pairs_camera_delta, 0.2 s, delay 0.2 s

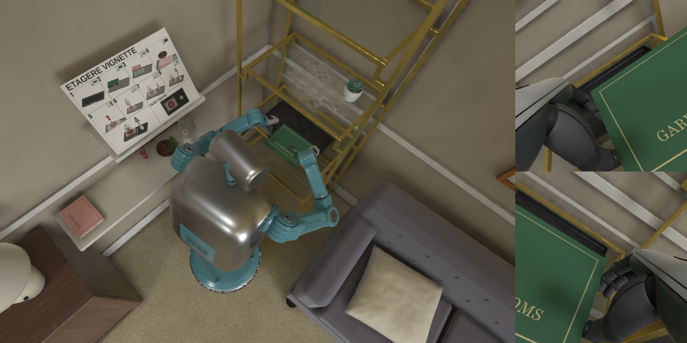R 252 -72 1490, -18 32 93, 74 -58 34, 46, tips 14 16 125, 21 78 125, 4 78 125. L 85 -209 1545, 10 54 84, -66 67 -35, 30, tips 14 -16 124, 15 -78 125, 6 -44 75. Base. Camera 2169, 5 -44 -89

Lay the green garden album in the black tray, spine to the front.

R: position x=-9 y=-7 z=-1 rotation rx=+1.0 ry=-0.8 rz=-0.2 grip=+2 thumb thumb_x=+15 thumb_y=-2 thumb_z=-1 index index_x=+3 index_y=-1 index_z=+0 middle middle_x=+0 middle_y=+0 middle_z=+0 | L: position x=+7 y=+7 z=-6 rotation rx=-0.5 ry=+1.0 rz=+0.1 grip=-15 thumb thumb_x=+15 thumb_y=-4 thumb_z=-1 index index_x=+3 index_y=+3 index_z=+0 middle middle_x=+0 middle_y=+0 middle_z=+0 | base forward=+13 left=+7 turn_left=-0.7
